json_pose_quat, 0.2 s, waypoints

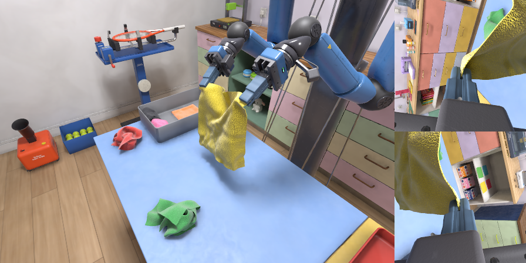R 477 -124 296, 82 26 -52, 56 -12 82, 2. L 491 74 337, 83 3 -55, -55 -4 -83, 2. Base. Camera 850 402 607, -42 -66 -62, -83 56 -3
{"right": {"position": [0.477, -0.124, 0.296], "rotation": [0.232, 0.610, 0.621, 0.433], "gripper": 0.002}, "left": {"position": [0.491, 0.074, 0.337], "rotation": [0.337, -0.641, 0.604, -0.334], "gripper": 0.002}, "base": [0.000, 0.000, 0.000]}

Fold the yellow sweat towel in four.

{"right": {"position": [0.471, -0.151, 0.316], "rotation": [0.302, 0.597, 0.660, 0.342], "gripper": 0.000}, "left": {"position": [0.472, 0.070, 0.317], "rotation": [0.324, -0.643, 0.618, -0.314], "gripper": 0.000}, "base": [0.000, 0.000, -0.001]}
